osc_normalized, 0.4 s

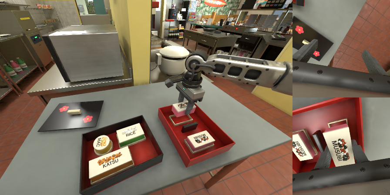R 465 -212 90, 0 -1 -100, 98 21 0, 48. L 360 419 251, 0 0 -100, -43 90 0, 110. Base. Camera 126 -9 430, 78 -8 -62, -10 -99 0

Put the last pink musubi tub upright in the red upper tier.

[-0.001, 0.001, -0.260, -0.017, -0.011, 0.000, 0.21, 0.000, 0.000, 0.000, 0.000, 0.000, 0.000, -1.00, 0.000, 0.000, 0.000]
